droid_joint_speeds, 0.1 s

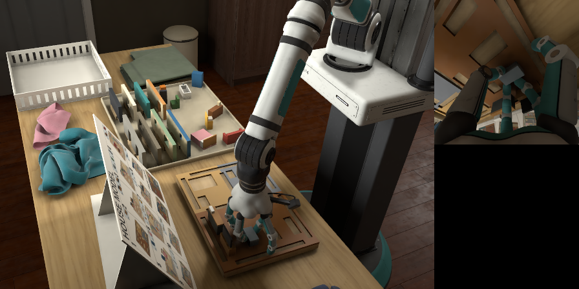R joints -33 48 95 1 39 36, 524 309 49, -4 -1 -100, 100 -6 -4, 27, tips 0 -18 149, 72 -23 146, 14 19 148, -13 19 148, -73 -24 147. Torso joints 683. Base. Camera 920 954 867, -34 -73 -60, -92 40 3

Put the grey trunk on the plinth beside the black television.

[0.00, 0.02, -0.02, 0.00, -0.01, 0.01, 0.92, 0.000, 0.000, 0.000, 0.000, 0.000, 0.000, 0.000, 0.000, 0.000, 0.000, 0.000, 0.000, 0.000, 0.000, 0.000, 0.000, 0.000, 0.000, 0.00]
